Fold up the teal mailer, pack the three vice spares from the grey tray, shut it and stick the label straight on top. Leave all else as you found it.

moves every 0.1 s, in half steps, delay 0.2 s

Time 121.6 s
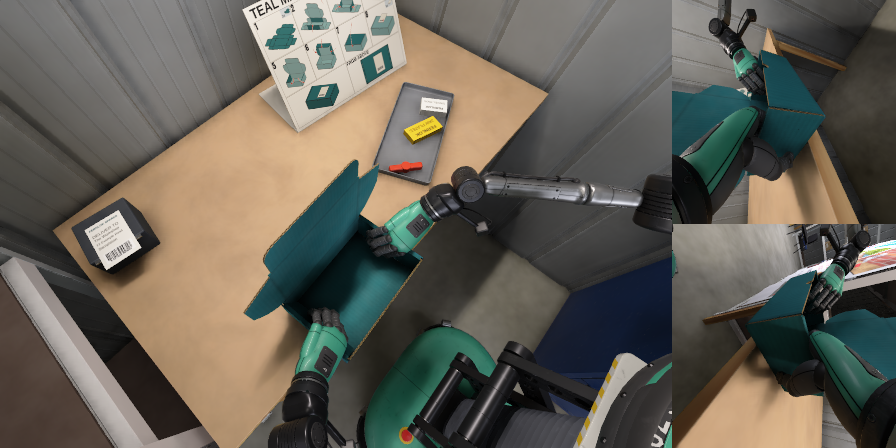C565 R522671321452584526445494416003t513542623i521561625m504561625r487561622l472561609e636619314 L484669270462583542433508426023t514467622i520428625m503430626r487431622l472432610e505620155

hold
Lt501504503i501500500m500504500r500504500l500504500
L498502500t501502503i501501500m500506500r500506500l500506500
Lm500503500r500506499l501506500
Lt501496500m500500499r500506499l501506500
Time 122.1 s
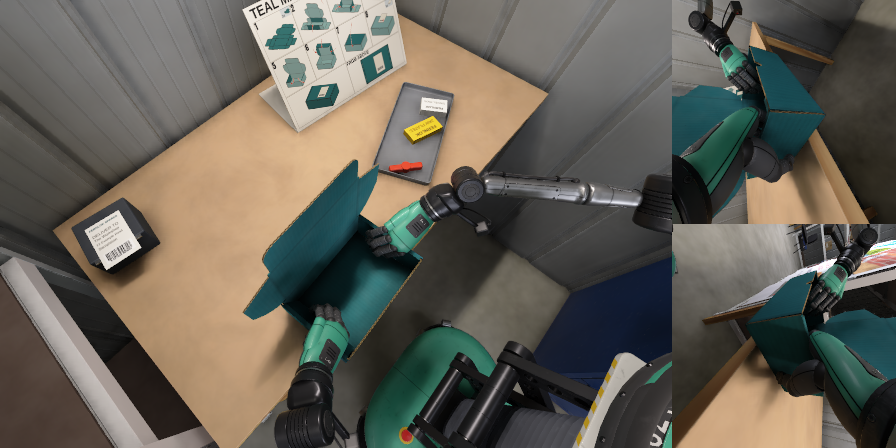C565 R521671320452584526445494416004t513542623i521561625m504561625r487561622l472561609e636619314 L484669271459583538433502425030t514472624i521425626m504428626r487431622l472432610e505620155

L498500498t501495500r500503500l500506500
Lt500495500r501500500l500506500
Lt500496500l500506499
Ll500501499
Lt501488496i500507499m500504499r500499499l501489499
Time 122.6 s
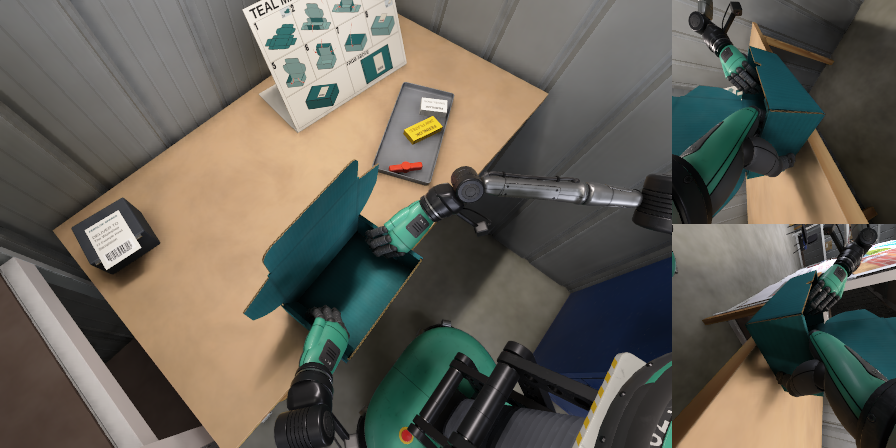C565 R521671320451584526445494416003t513542623i521561625m504561625r487561622l472561609e636619314 L484669270459583538433502426025t515467625i521425626m504428625r487434622l472441610e505620155

Lt503477490i499514497m500507498r500500499
Lt504469485i499519495m500510497r500503499
L498500500505500494500r500505499l500498500
L498500500509500491500m501510497l500501500
L498500500513500491500r500505499
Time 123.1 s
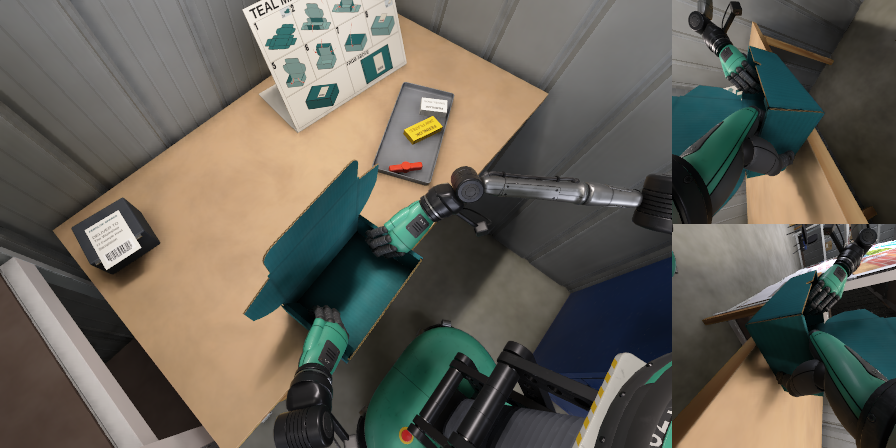C565 R521671320451584526446494416003t513542623i521561625m504561625r487561622l472561609e636619314 L483669270459583538433502426021t516464624i521426625m504429625r488433621l473431609e505620155

L496500500515498489500
L496500500517498488500t504472487r501506498l499501500
L498500500517500486500
L500500500511500491500
L500498502
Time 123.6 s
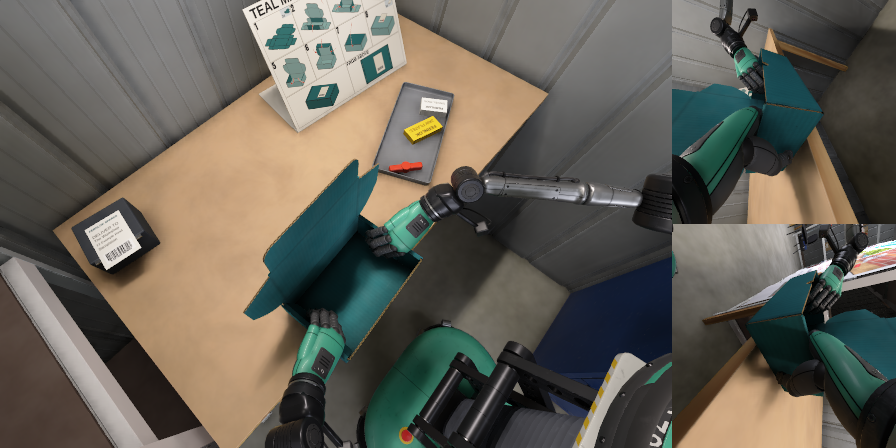C565 R521671320451584526446494416003t513542623i521561625m504561625r487561622l472561609e636619314 L483669270468581549434518427016t514462623i521430625m505431625r487432622l473432609e506619152

L502498504502500498500i500512497r500507498
hold
Lt506474488
L500500500500500500500
hold
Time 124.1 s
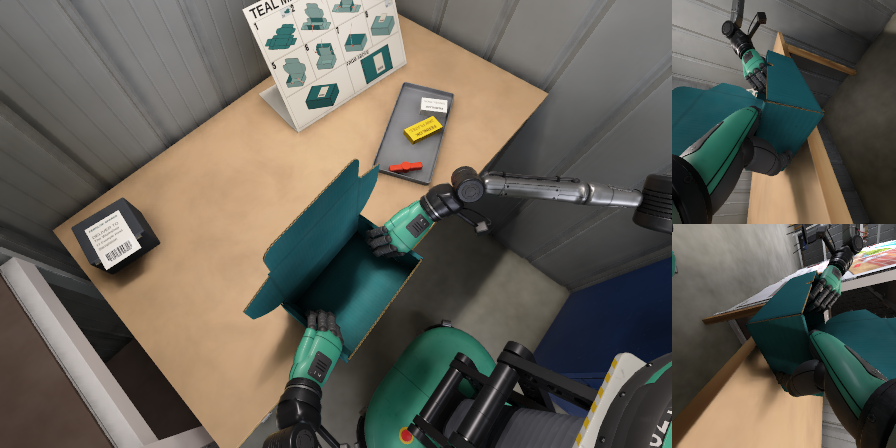C565 R521671321451584526445494416003t513542623i521561625m504561625r487561622l472561609e636619314 L483669270470581551435521427015t514462623i521432625m505432625r487432622l472432609e507620152

Ri500484493l501498499 L500500502r501508498
Ll501501500
Lt505478490i499510497m500507497r500506498
L502498502498500502500t502490497i500504499m500503499r500503499l500501500
Rl501500500 L504498504489500509500t500501500i500499500m500499500r500499500l499499500
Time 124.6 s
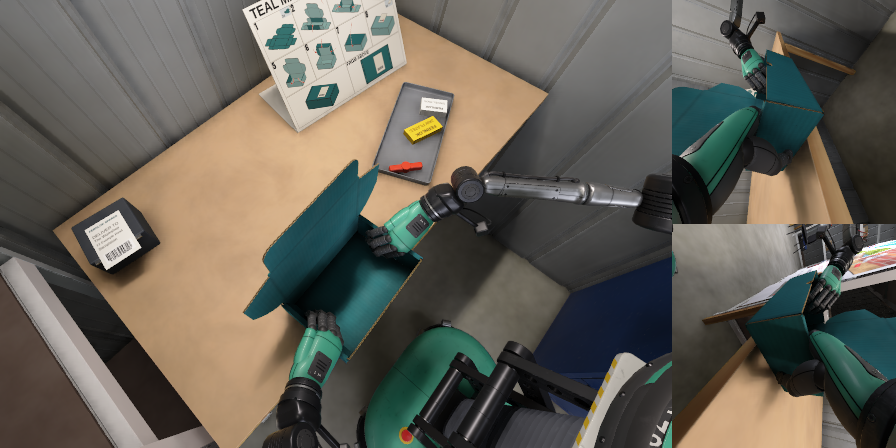C565 R521671320451584526445494416003t514542623i522561624m504561625r487561622l472561609e636619314 L483669270469581550435521427015t514462623i521432625m505432625r488433622l473432609e506619152

L505498507483500514500t500501500i500499500l499498500
L505498507478500518500t500501500i500498500m500498500r500497500l500497500
L502498504483500512500t500500499i500498500m500497500r500497500l500497500
Lt500501499i500497500m500496500r500496500l500497500
Li500499500m500499500r500499500
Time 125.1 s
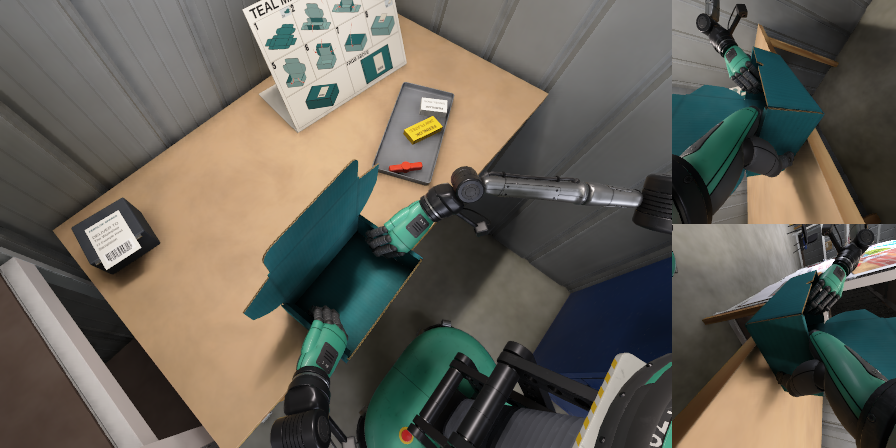C565 R521671321451584526445494416003t514542623i522561624m504561625r487561622l473562609e636619314 L483669270460583539433503426021t514466623i522429625m505429625r488430622l472429609e504619155

Lt501505501i499501500m499501500r500502500l500502500
Lt501506501i499504500m499504500r500505500l500505500
Lm500504500r500505500l500505500
L498502500i500504500m500505500r500505500l500505500
Lt500503500i500499500m500505500r500505500l500505500
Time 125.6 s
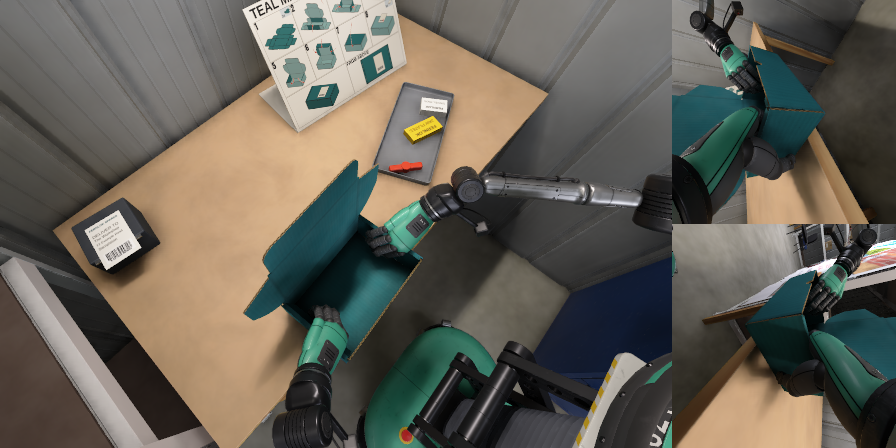C565 R521671320451584526445494416003t514542623i522561624m504561625r487561622l473562609e636619314 L483669270460583539433502426025t515471624i521430625m504430625r488432622l472431609e504619155

Lm500505500r500505500l500505500
Lt500495499i500503499m500501499r500501500l500499500
Lt501483496i500510498m500503498r500501499l500498500
Lt503473491i500515496m500506497
Lt503474489i500516495m501508497r500503499
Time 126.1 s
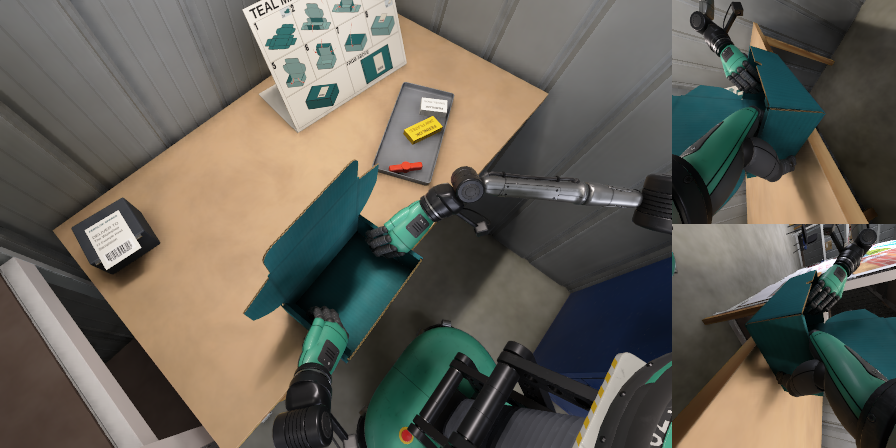C565 R521671320451584526445494416003t514542623i522561624m504561625r487561622l473562609e636619314 L483669270460583539433502426019t515467623i521432625m504433625r487436622l472435609e504619155

Li499518495m501509497r501505499
L498500500502500498500i499518495m500509497l500501500
L498500498509500495500t502477490m500509497l500502500
Rt502527486r500497499l499500500 L498500498513500491500t503476489i500517495m500509497r500505499l500503500
L496500498513498489500t503475489
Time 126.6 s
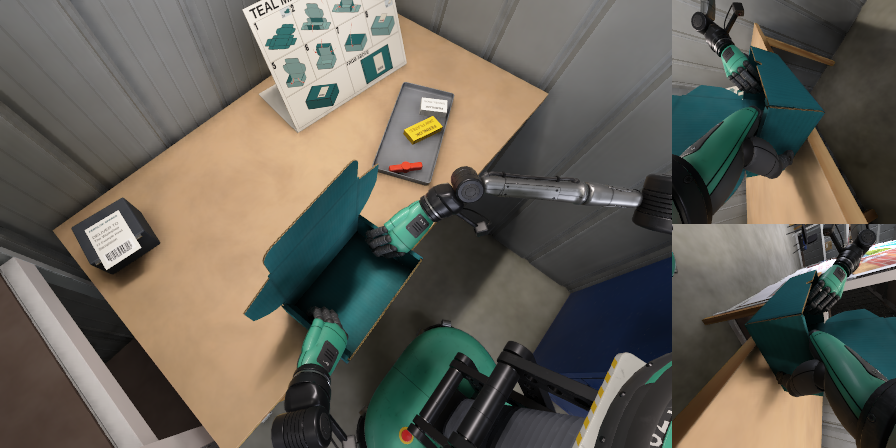C565 R521671320451584526445494416003t514542623i522561624m504561625r487561622l473562609e636619314 L483669270461583541433505426013t515463622i521435625m504436624r488438621l473436609e504619154

L496500498515498487500
L496500498517500486500i499516495m501509497r500507498l500501500
Rr501496499l501498500 L498500500513500489500
hold
Li499512496m500508497r501508497l501504499
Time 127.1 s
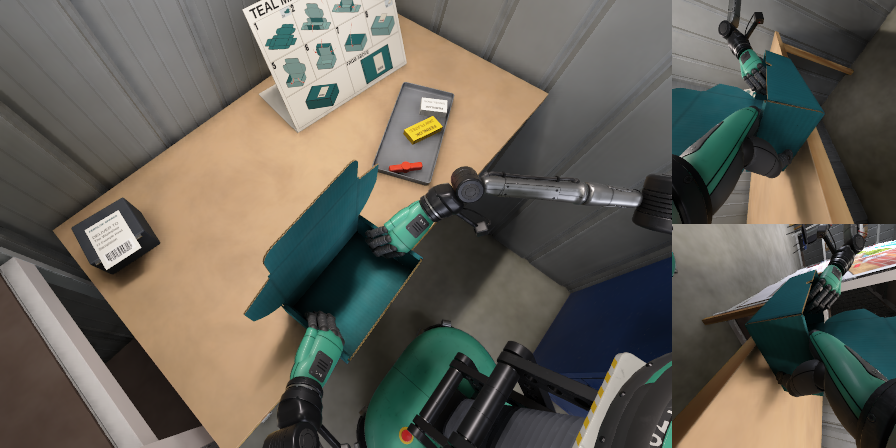C565 R521671320451583526445494416003t514542623i522561624m504561625r487561622l472562609e636619314 L483669270470581551435521427009t514462622i521438625m505438625r487437622l472436610e505618152

hold
Lt504479491i499510496m500506497r501507498
L500498502496500504500t502491497i500504499m500503499r500503499l500501500
L500498502489500509500t500501500i500499500m500499500r500499500l500499500
L502500502483500514500i500499500m500499500l500498500
L504500504478498518500t500502500i500499500m500498500r500498500l500497500
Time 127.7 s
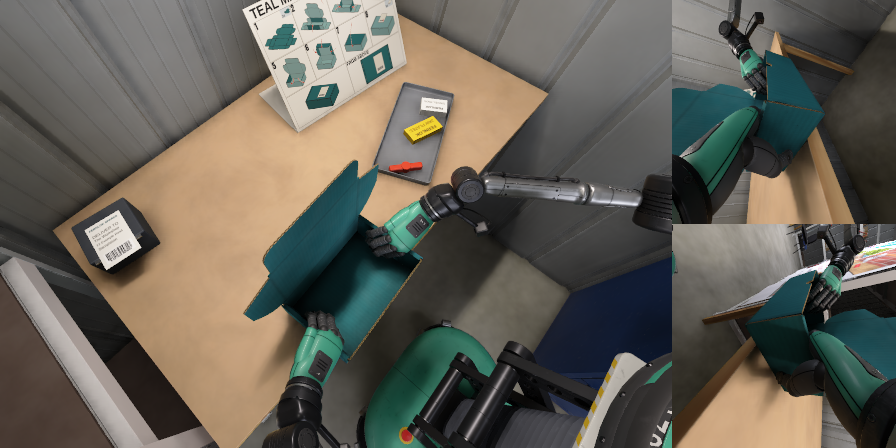C565 R521671320451583526446494416003t514542623i522561624m504561625r487560622l472561609e636619314 L483669270467582548434516427011t515463622i521437625m504437625r487437622l473436609e504618152

L502500504483498512500t500502500i500499500m500498500r500497500l500497500
L500500502t500502500
Li500499500
L500500500500500500500t500505502i500501500m500502500r500504499l500502500
L498500500t501502502i500505500m500505500r500507499l500505500
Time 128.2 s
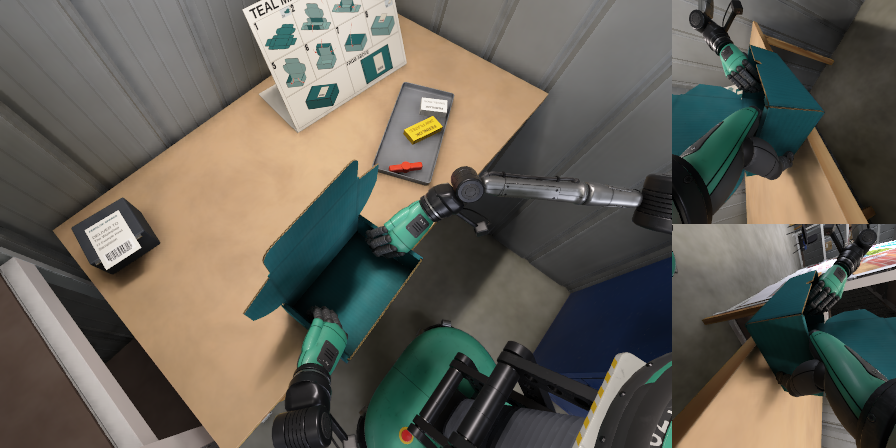C565 R521671320451583526446494416003t514542623i522561624m504561625r487560622l472561609e636619314 L483669270460583538434502425016t514466622i521435625m504434625r487434622l473432609e503618155

hold
Lt500497501i499500500r500505500l500505500
Lt500497500i500499499m500500499r500499500l500505500
Lt500496500r500499500l500505500
Lt500496500l500505500
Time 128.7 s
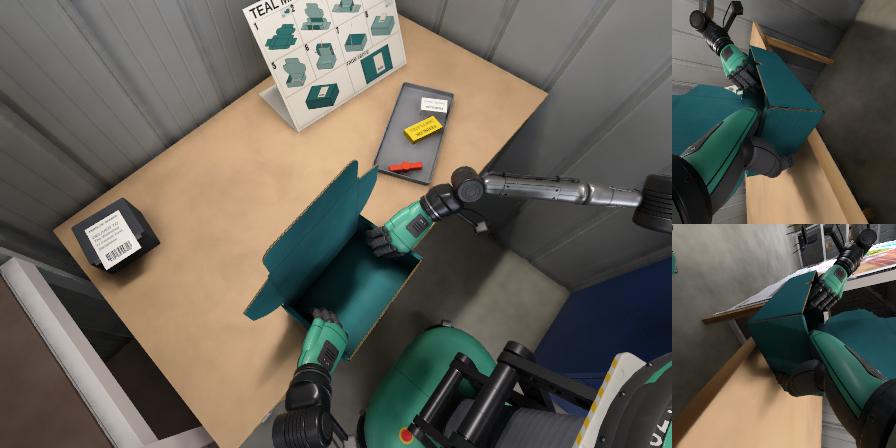C565 R521671320451583526446494416003t514542623i522561624m504561625r487560622l472561609e636619314 L483669270460583538433502425015t515467624i521436626m504438626r487440622l473439609e503618155

Lt500496500
Lt500498500i500499500l500500499
Lt501491497i499504499m500503499r501502499l500497499
Lt502479491i499511497m500506498r501504499
Lt504469484i499517494m500509496r501505498l500499500
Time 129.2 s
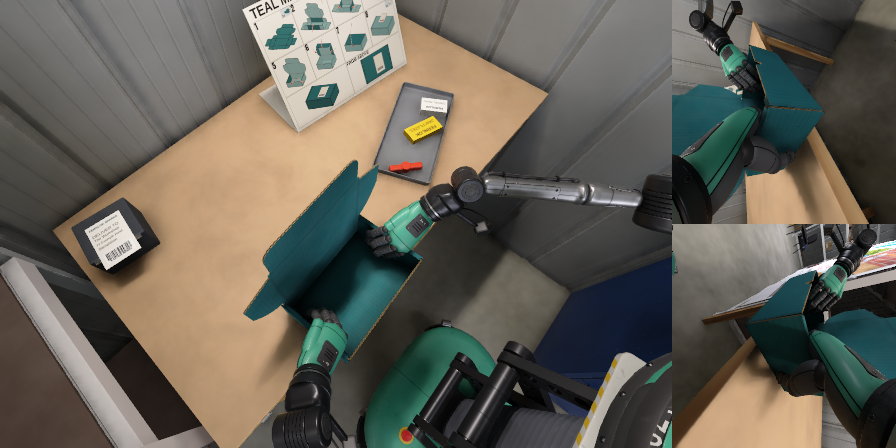C565 R521671320451583526446494416003t514542623i522561624m504561625r487560622l472561609e636619314 L483669270459583538433502425012t515463624i521435625m504437625r487439622l473440609e503618155

L500500500t504471485m500509496l500501500
L500500500504500496500m500510496r500505498
L502500500509500493500t503474487i500512496
L500500500513500491500m500507498
L498498500515500489500l500502500
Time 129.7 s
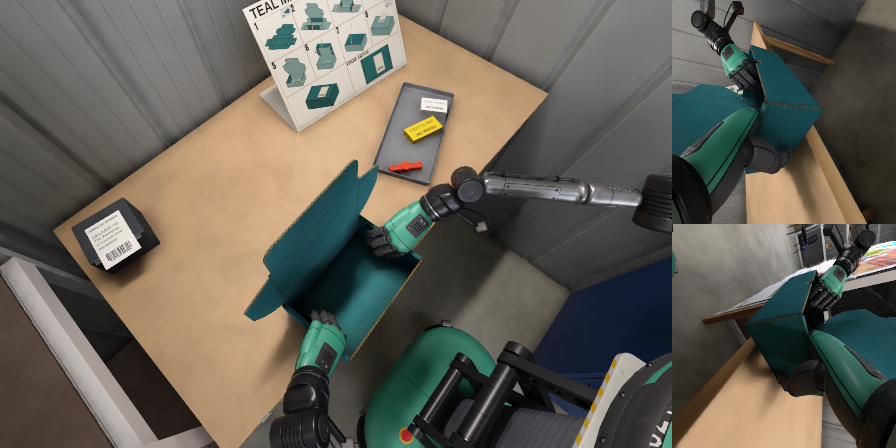C565 R521671320451583526446494416003t514542623i522561624m504561625r487561622l472561609e636619314 L483669269461583540434505425004t515459623i521440624m504440624r488440621l473439609e503617154

L498498500517500488500
L498500500519500486500
L498500500515500489500
Lt505473486i499509496r501506498
hold
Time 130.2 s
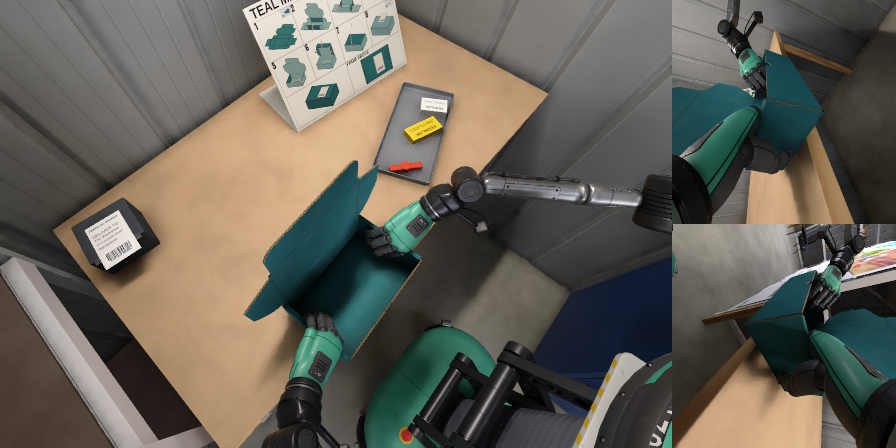C565 R521671320451583526446494416003t514542623i522561624m504561625r487561622l472561609e636619314 L483669269470581550435521427004t514460623i522441624m504440625r487438622l472436610e504617151

hold
L502498502493500505500
R500514502 L497498506487500513500t505473487l501507498
R487514511502502500500 L482498518491502509500
R474512522502504500500 L463498531498504504500
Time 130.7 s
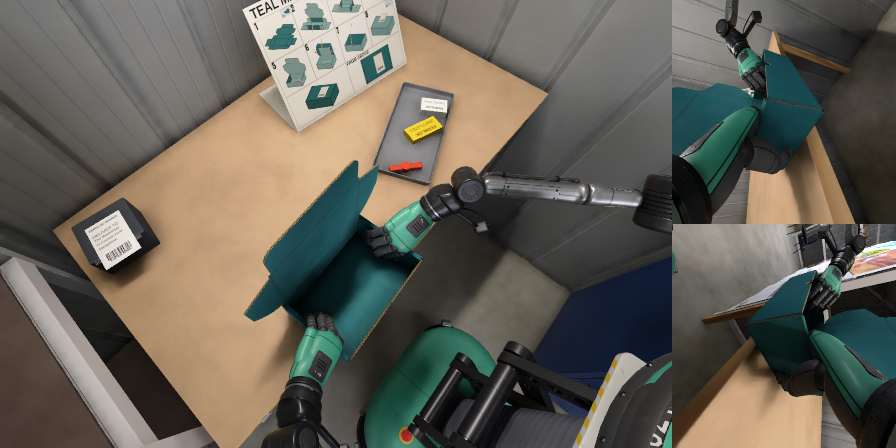C565 R521671321451583526446494416003t514542623i522561624m504561625r487560622l472561609e636619314 L482669269466582546433513427004t515459623i521440624m504440625r488439622l473437610e502616153

R463512527502506502500m500494498r500495498 L452500540500504500500
R461512529504506502500 L452502542502504500500
R463512527504506500500 L454500540502504500500
R463512527502506500500 L454500538502504500500
R463512527502506502500 L454500540502504500500
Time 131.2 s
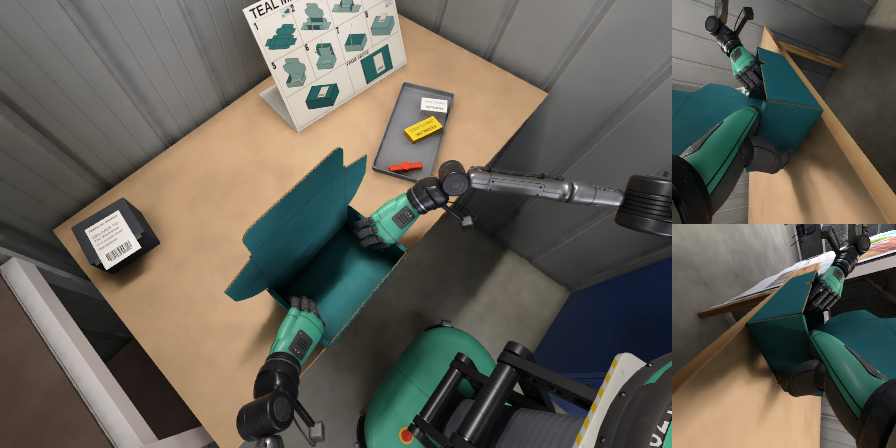C565 R513671327453583529441494419003t514542623i522561624m504561625r487560621l473561609e627621315 L471669278467582546429511430004t515459623i521440624m504440625r488439621l473438609e498619165

R466512525502506502500 L456500538502504500500
R479512514 L474498524
R491512505 L491500509
R498512500 L500500504
hold
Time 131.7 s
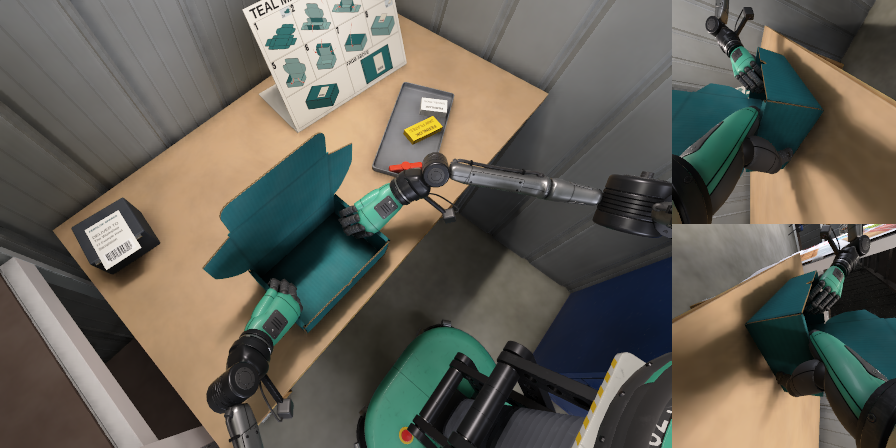C565 R507671332454584530438494422003t514542623i522561624m504561625r487560621l473561609e621621315 L463669285469582547427511433004t515459623i521440624m504440625r488439621l473438609e496619175

Lt503478490i499508498m501506497r500504499l500503499
L500510502t502485494i499504499m501504498r500503499
L500518502t502489496i500502499m500503498
L500526500t502492498i500501500m500502499r500504499l500502499
L498532500t502495498i500499500r500503499
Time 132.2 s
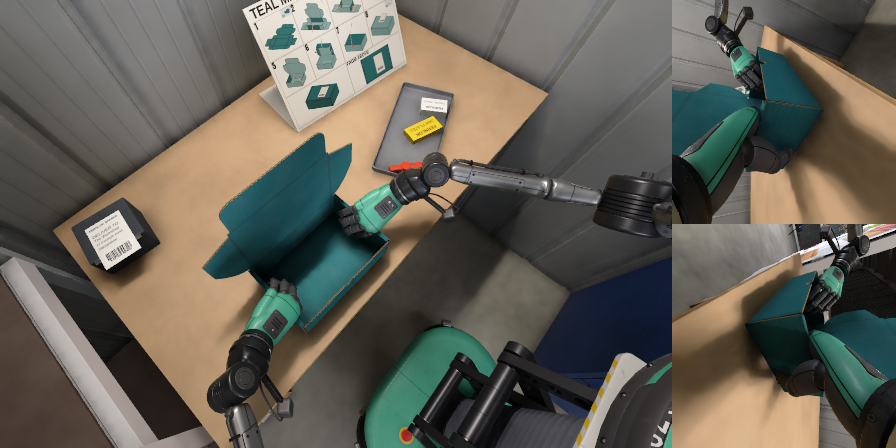C565 R507671332454583530438494422004t514542623i522561624m504561625r487560621l473561609e620621315 L463669285469582548427511433005t515460623i521440624m504440625r488439622l473438609e496620175

L498532500t501494498i500501500m500501500r500501500l500501500
L498532500498500500500t501495499l500500501
Lt501496499i499500500m499500500
Li500499500l500501500
Lt502497499l500502499
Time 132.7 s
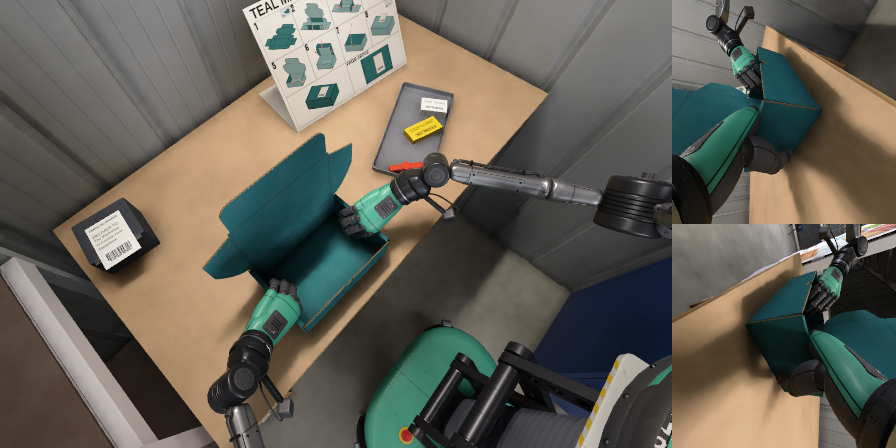C565 R507671332454583530438494422004t514542623i522561624m504561625r487560621l473561609e620621315 L463670285470582548427512433006t514461623i521439625m504439625r487439622l472437610e496620176

Lm501500500
hold
Ll500501500
hold
hold
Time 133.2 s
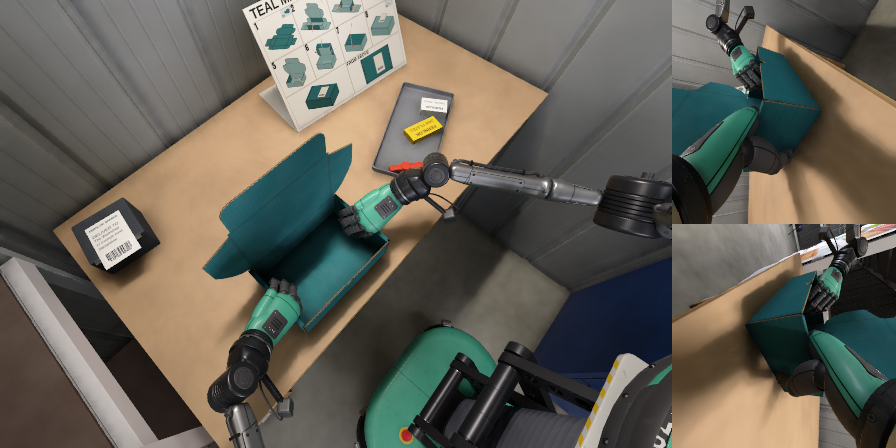C565 R507671332454583530438494422004t514542623i522561624m504561625r487560621l473561609e620621315 L463670285470583548427512433007t514461623i521438625m504439625r487439622l472437609e496620176

R498510500t500524488i498486495m500495498r501496499 L498520498t502491497i500503499m500502499r500502499
R498506500t500521490i498488496m500496498r501497499 L500508496t503484494i499507498m500504499r500503499
R500504502t500520491 L500506496t503482493m500504498l500502500
Rt500519491i500489496 L500506496
Rt499518492m501496499 Li500506498m500504498r501504499
Ll501503499
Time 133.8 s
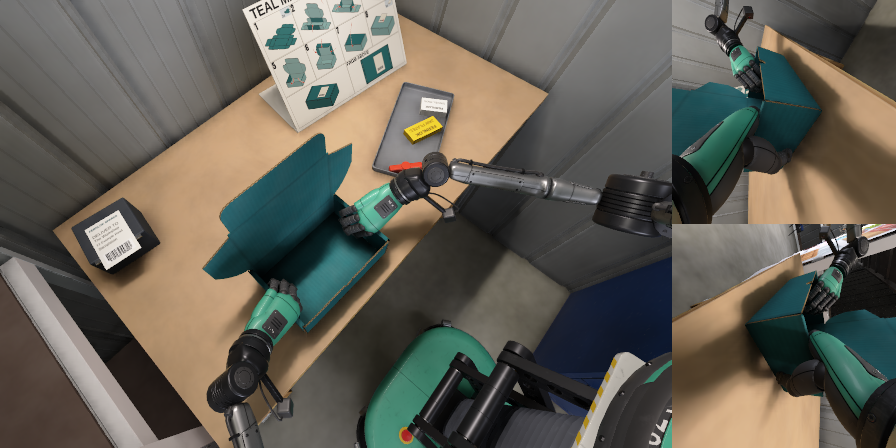C565 R507671332454584530438494422004t514542623i521561625m504561625r487560622l473561609e621621315 L463670285469583547427511433005t514459623i520440624m504439625r487439622l472437610e496620175

Rt499517492i499489496
Rm500497498 B503498500
B509494500
Ll500502500 B517488500
B524483500
B531479499
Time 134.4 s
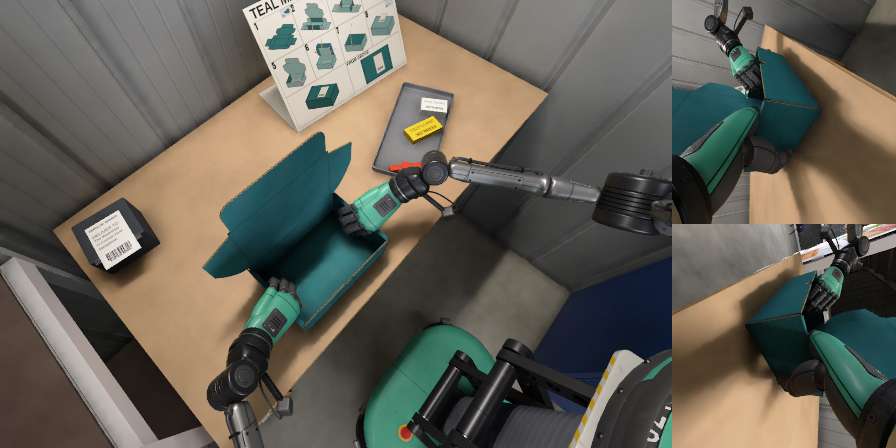C565 R506670335454583531438495421004t514542623i520561625m505561625r487560622l473561609e620621319 L462670288469582548427511433005t514460623i521440624m504439624r488439622l473438609e495620179

Ll500503499 B535476499
B537474500
Rt499516493i500490496 B537475500
B535476500
Ll500502500 B531478499
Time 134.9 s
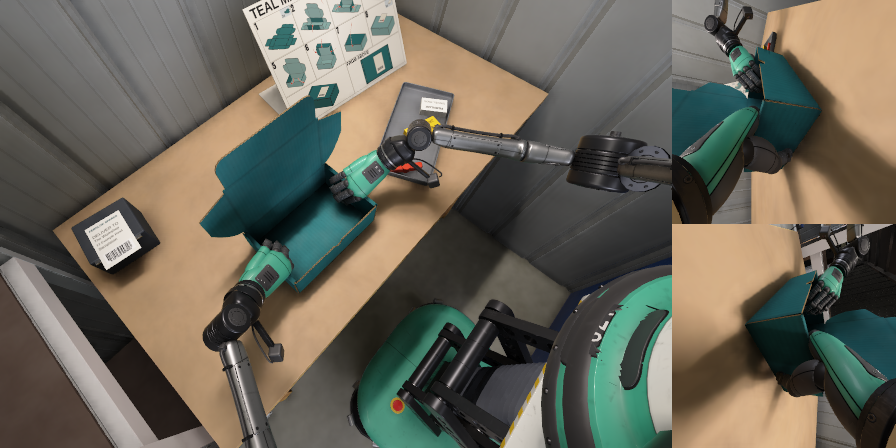C565 R501671358454584530438494422004t514542623i521561625m505561625r487560622l473561609e614621341 L457670310469583547427511433005t514460623i521440624m504439624r488439622l472438609e490620201

B526482500
B519487500
R500504500 Ll500503499 B511492500
hold
Lm500504499
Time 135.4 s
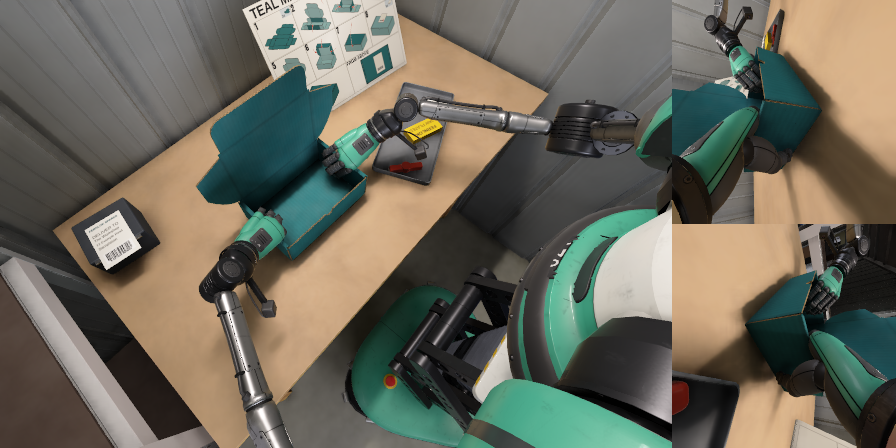C565 R497671373454584530438494422004t514542623i521561624m505561625r487560622l473561609e611621356 L453670326469583547427511433005t514460623i521440624m504439624r488439622l472438610e486619215

hold
hold
hold
R500500502500500500500 L500500500500500500500
hold
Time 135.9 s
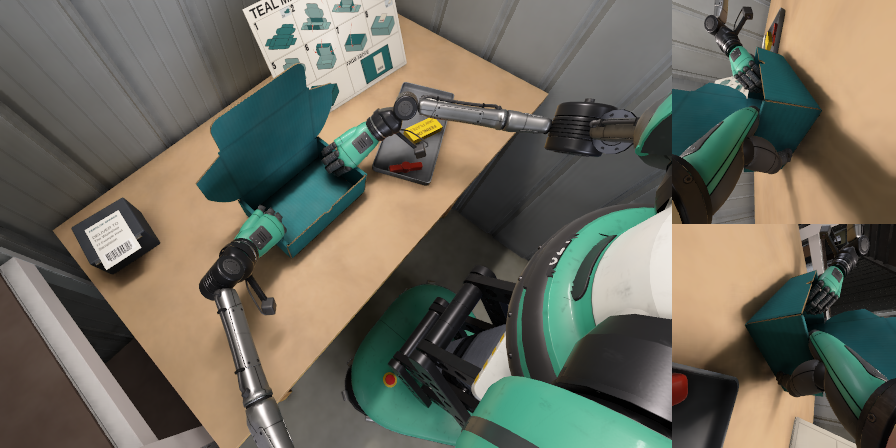C565 R497671373454583530438494422004t514542623i521561624m505561625r487560622l473561609e611621355 L453670326469583547427511433005t514460623i521440624m504440625r488439622l472438609e486620216

Ll501502500
hold
hold
Rt500513495i500492498m500497500r500497499 Lt502487495i500505498m500503498r500503499
Rt500505498i500497499m500499500r500499500l500499500 Lt501495498i500502499m500501499r500501500l500501500
Rt500499500i500501500m500501500r500501500l500501500 Lt500501500i500499500m500499500r500499500l500499500
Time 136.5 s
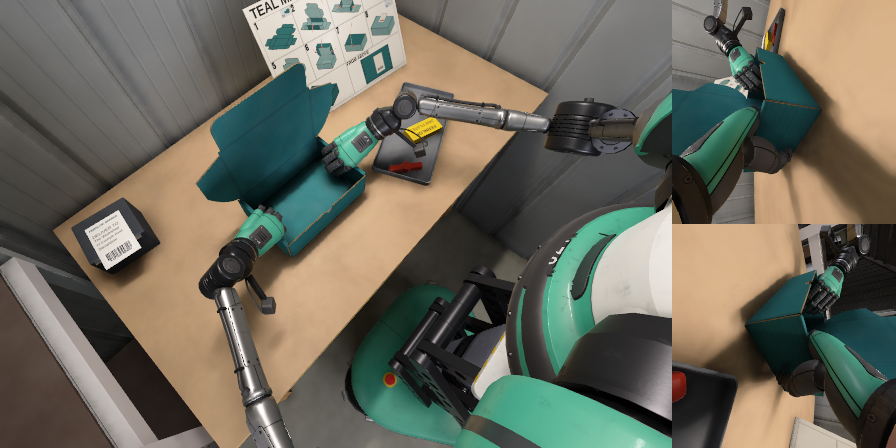C565 R497671373454584530438494422005t514542623i521562625m505562625r487560622l473561609e610621356 L453670326469583547427511433005t514460623i521440624m504439625r488439622l473438610e486619216

Rt500499500r500501500 Lt500501500i500499500m500499500r500499500l500499500
Rt500499500i500502500m500502500r500502500l500502500 Lt500501500i500498500m500498500r500498500l500498500
Rt500498500i500502500m500502500r500502500l500503500 Lt500502500i500498500m500498500r500498500l500497500
Rt500493500i500505500m500505500r500505500l500506500 Lt500507500i500495500m500495500r500495500l500494500
Rt500484501i500511500m500510500r500509500l500512500 Lt501515501i500489501m500490500r500491499l500489499
Rt501479501i500516500m500514500r500513500l499515500 Lt501519501i500483501m500486500r500487499l500486499
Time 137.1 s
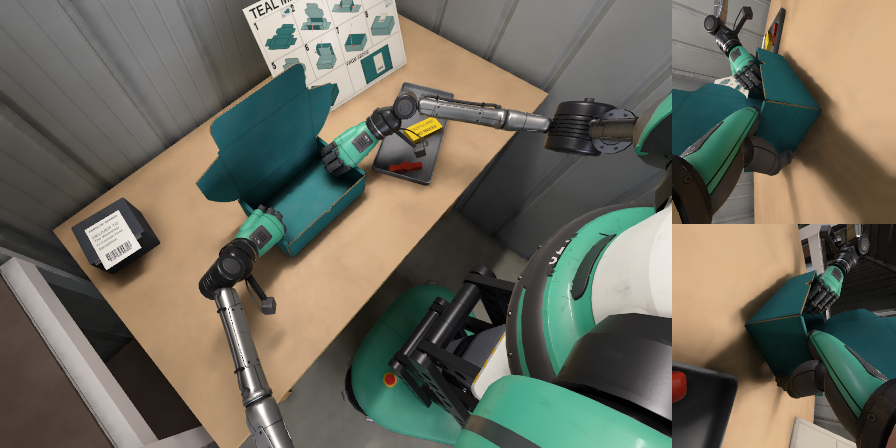C565 R497671373454584530438494422013t514537623i521566625m505565625r487564622l473565610e610621356 L453670326469583547427511432013t514464623i521436624m504435625r488435622l473433610e486619216

Rt501483501m499512500r501510500l500512500 Lt501516501m500489501r500489500l500489500
Rt501490500i500506500m499506500r500508500l500507499 Li500494500m500494500r500492500
Ri500500501 Lt500505500i500499500l500498500
Rt500498500i500498500 Li500501500m500499500
Ri500498500
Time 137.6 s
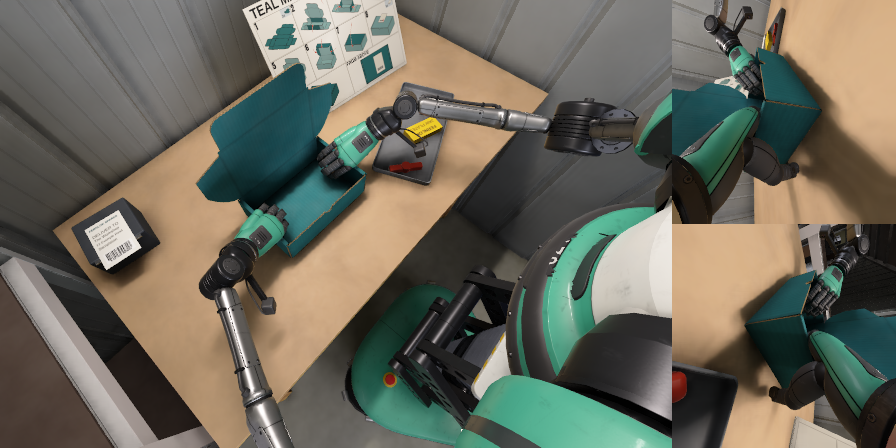C565 R497671373454584530438494422050t515516624i521581625m504580625r487579622l472582609e610621356 L453670326469583547427511432049t515485624i521420625m504421625r488420622l473419609e486619216

hold
R500498498 L500498500
R500492498 L500494500
R502464496 L500478498
R507432495 L502462498
R511416493 L506454497
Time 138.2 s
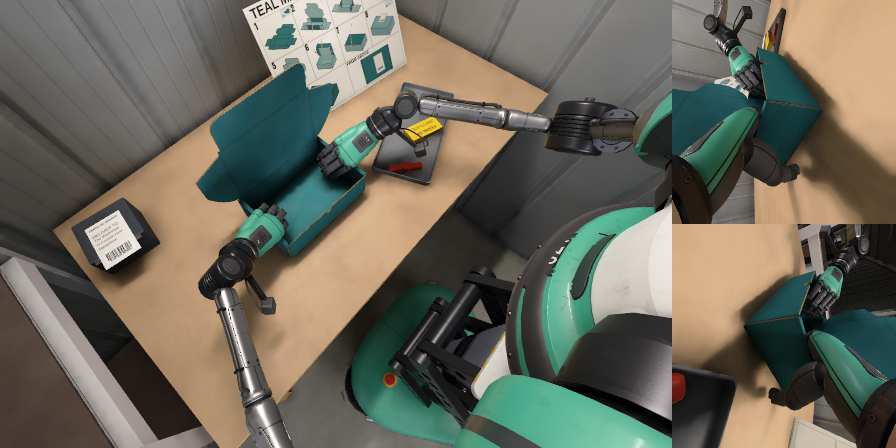C565 R497668373454584530438494422050t515514624i521579625m504580625r487580622l472582609e611620356 L453668325469583547427511433050t515486624i521421625m504421625r488420622l473418609e486619215

R513416493500502500500 L507454495
R520434502494514499500 L506454497
R531460513490526499500 L504454496
R536482519486534499500 L505454494
R538494522486536501500 L503454492498498498500t500502500i500498500m500498500r500498500l500498500
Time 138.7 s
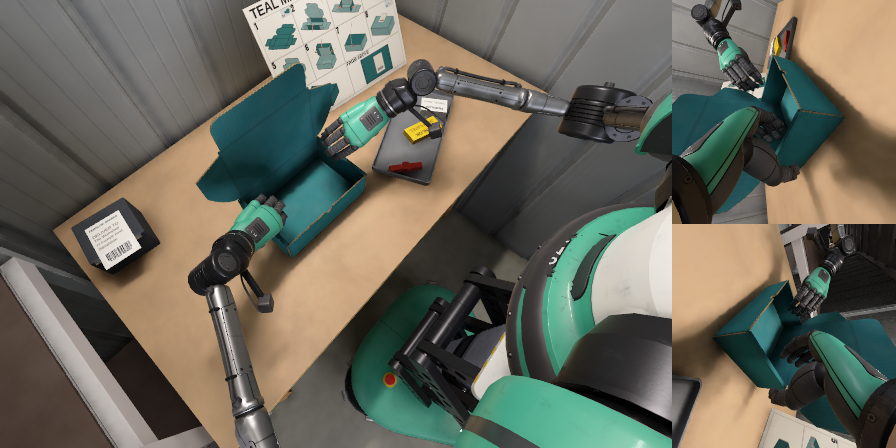C565 R502649373457585532431492429050t515514624i521579625m504580625r487580622l472582609e619616360 L455656324469583547427511433050t515486624i521421625m504421625r488420622l473418609e483616211

R536500521486536501500 L501460492497492492500t500505500i500495500m500495500r500495500l500497500
R536502521488536499500t500498500i500502500m500502500r500502500l500502500 L499468490493488487500r500496500l500497500
R534502521488536499500t500493500i500507500m500506500r500507500l501503501 L499478490493488487500l500497500
R534502521486536499500i500506500 L497484490493488487500
R534504521486536499500 L497488490493486485500
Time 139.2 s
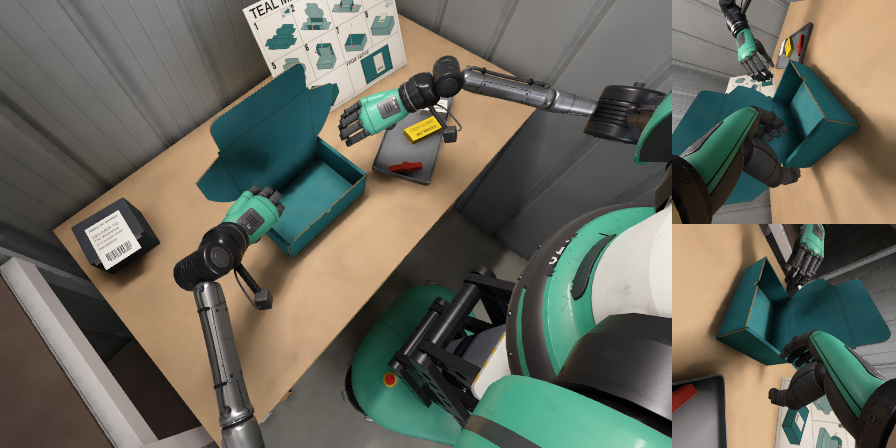C565 R512649379468589534411485457055t515512624i521582625m504582625r487583622l472584609e629615358 L455647322472586542433514427059t515490624i521416625m504416625r488416622l473414609e481612209

R534506521488536499500l500503500 L497488490493486485500
R534506521488536499500 L497488490493486487500
R532506519486536499500 L497488490491486487500
R532506519486536499500 L497488490491488485500
R532506519488536499500l499501499e511520469 L497488490493488485500
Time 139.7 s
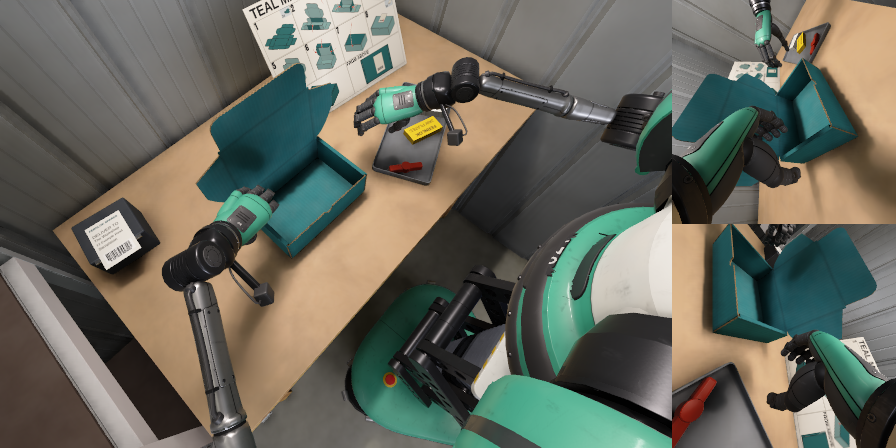C565 R522650384479593531402481491063t515508624i521585625m504586625r487587622l473588609e636617353 L454644319479592533445516418059t515490624i521416625m504416625r488415622l473413609e480611208

R532506521488536499500 L497488490493486487500
R532506519488536499500l499502499 L497490490493486487500
R532508519488536499500 L497490490493488487500
R532508521486536499500 L497488490493488485500
R532506521486536499500 L497488490493486485500
